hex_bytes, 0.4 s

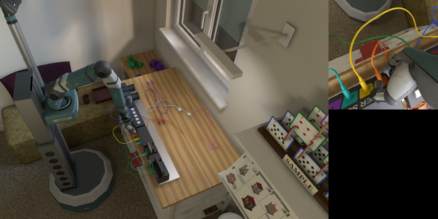R -147 1510 1090, 65 64 -40, -39 74 55, 14, tips 21 26 106, 18 67 107, 7 43 66. Base. Camera 2351, 3 75 66, 100 -4 0

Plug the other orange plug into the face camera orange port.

8216395D282E8668DFDAB7E78188017F57F48078008098317FE8007FD
